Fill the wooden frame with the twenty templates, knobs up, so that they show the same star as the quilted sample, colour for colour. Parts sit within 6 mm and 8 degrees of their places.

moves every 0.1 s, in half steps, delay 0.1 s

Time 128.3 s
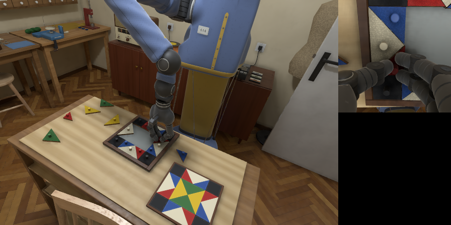C537 R504653405500600500416500554002t500486677i515510677m485513679e436504463

R504502502
hold
R503500501
R503500501
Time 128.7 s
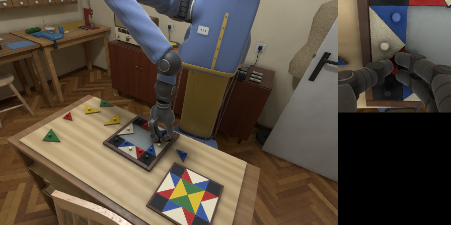C537 R504654405500600500416500554002t500486677i515510677m485513679e436504463

hold
Rt500502499m500496499
R503498501t500501500m500499500
Rt500499500i500501500m500501500
Rt500498500i500503500m500502500
Rt500496500i500504500m500504500
R503496501t500495500i500505500m500505500
R503492501t500494500i500506501m500506500
R501482502t500496499m500503499
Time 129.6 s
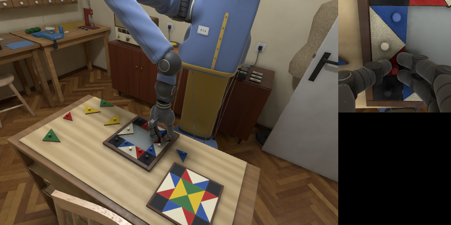C537 R504654405500600500416500554009t500483677i515513677m485516679e436505462

R503470501t500499499
R510462497500502500500i500502500
R519458489500508500500t500501500
R534466479500516500500m500499500
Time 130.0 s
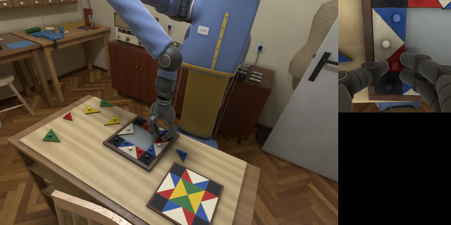C537 R505649405500600500416500554016t500479676i515518678m485519678e436501464

R549478465500522500500e539500471
R569496452500530500500e556518452
R581508445500536500500e562534444
R579518448500534500500e562540447
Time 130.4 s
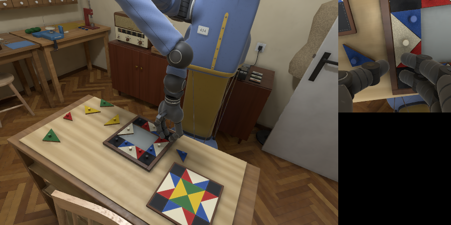C537 R515644398500600500425500567016t500480676i515518678m485518678e444501458

R564518455498530501500
R545516470498522501500
R529510481497512499500
R513506495499506498500
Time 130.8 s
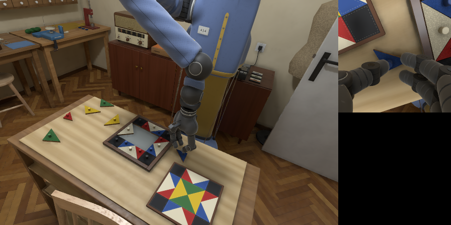C537 R528648389500600500442499581016t500480676i515518678m485518678e455508449

R504500500500502500500
R503498501
hold
R503500501
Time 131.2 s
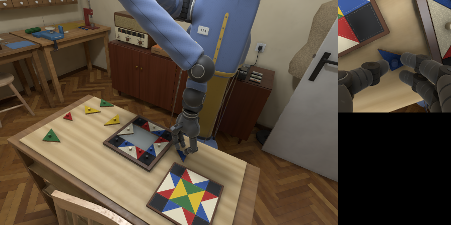C537 R530649388500600500444500583016t500480676i515518678m485518678e456509448

R501510502
R501522502
R501524502
R503520501t500504500i500496500m500496500
